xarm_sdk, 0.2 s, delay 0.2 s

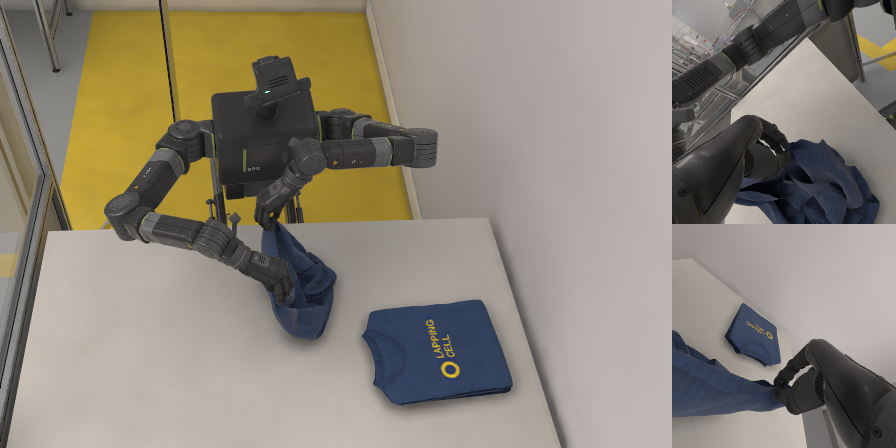R 608 -40 1034, 22 25 -94, 29 91 31, 0, tips 15 33 124, 21 47 124, 8 49 126, -13 47 122, -27 49 110. L 379 -22 1032, 12 9 -99, -6 99 9, 1, tips 15 -51 122, 21 -69 125, 5 -65 126, -13 -62 121, -28 -64 109. Base. Camera 1592 -225 2465, -62 19 -76, 21 98 8
right.set_servo_cartesian([607.7, -40.3, 1034.5, 161.7, 7.3, 160.0])
right.set_gripper_position(0)
right.move_thumb(14.9, 32.9, 123.8)
right.move_index(20.6, 46.6, 124.4)
right.move_middle(8.2, 48.7, 125.9)
right.move_ring(-12.9, 47.2, 122.0)
right.move_little(-27.2, 49.3, 109.6)
left.set_servo_cartesian([379.5, -21.9, 1032.0, 175.0, 7.1, -177.2])
left.set_gripper_position(7)
left.move_thumb(15.1, -51.1, 121.7)
left.move_index(20.8, -68.7, 125.0)
left.move_middle(4.5, -65.1, 126.0)
left.move_ring(-12.9, -62.1, 121.3)
left.move_little(-27.6, -63.8, 109.2)
base.move(0.0, 0.0, 0.0)

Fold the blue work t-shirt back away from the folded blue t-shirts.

right.set_servo_cartesian([598.7, -99.0, 978.7, 164.3, 6.0, 162.0])
right.move_thumb(19.4, 65.5, 108.8)
right.move_index(18.8, 29.2, 115.5)
right.move_middle(5.1, 39.1, 120.2)
right.move_ring(-12.9, 47.5, 121.9)
right.move_little(-27.1, 49.7, 109.6)
left.set_servo_cartesian([370.8, -78.5, 977.5, 175.1, 5.4, -178.0])
left.set_gripper_position(2)
left.move_thumb(19.3, -75.0, 107.8)
left.move_index(20.9, -53.9, 120.2)
left.move_middle(4.7, -54.1, 121.6)
left.move_ring(-12.8, -61.6, 121.3)
left.move_little(-27.6, -63.9, 109.2)
